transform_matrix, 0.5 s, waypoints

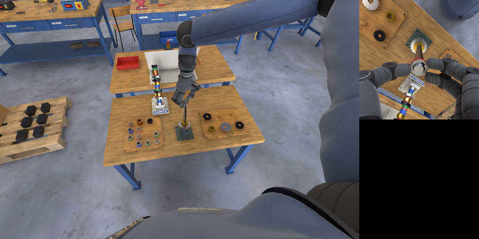R 710 -159 315, 0 1 -100, -55 84 0, 25, tips 0 -26 159, 15 21 160, -15 21 160. Base. Head -11 52. Camera 132 -20 929, 60 -11 -79, -18 -98 0
matrix: -0.838 -0.546 0.005 0.710 -0.546 0.838 0.006 -0.159 -0.007 0.003 -1.000 0.315; gripper: 0.025; thumb: 0.000 -0.026 0.159; index: 0.015 0.021 0.160; middle: -0.015 0.021 0.160
base: 0.000 0.000 0.000
head: -0.185 0.913

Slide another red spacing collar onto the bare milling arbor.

matrix: -0.823 -0.553 0.130 0.708 -0.531 0.830 0.169 -0.158 -0.201 0.070 -0.977 0.299; gripper: 0.010; thumb: 0.000 -0.022 0.157; index: 0.015 0.018 0.159; middle: -0.015 0.019 0.160
base: 0.000 0.000 -0.001
